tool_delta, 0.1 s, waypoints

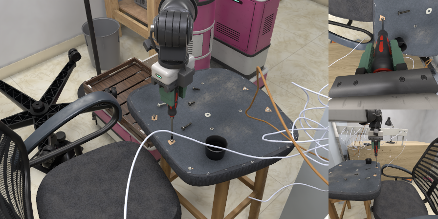R 15 566 649, 0 100 0, 69 0 72, 30. Camera 1399, -1 69 73, 100 1 0

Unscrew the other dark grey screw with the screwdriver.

R500499507500500462470
